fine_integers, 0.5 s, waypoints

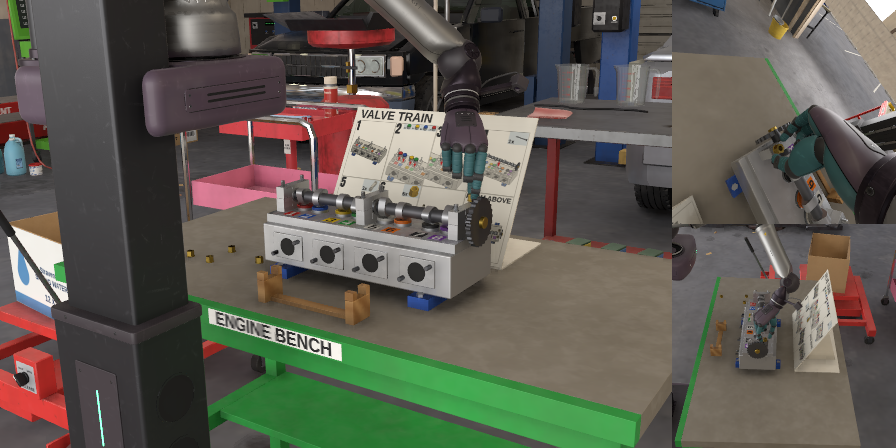R 465 -224 180, 0 0 -100, -84 -55 0, 13, tips 15 27 124, 15 66 126, 7 43 66, -10 42 60, -22 40 54. Base. Camera -735 -825 499, 77 57 -27, 59 -81 -3
46465,-22398,17993,-27624,14887,34,1281,1539,2687,12445,1508,6624,12551,691,4313,6622,-1018,4234,5952,-2211,4045,5424,0,0,0

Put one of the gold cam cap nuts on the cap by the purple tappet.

46435,-22304,18117,-31174,-4420,-8,1280,1493,2735,12438,1489,6587,12552,591,4313,7322,-1015,4019,6489,-2097,3917,5902,-3,2,0
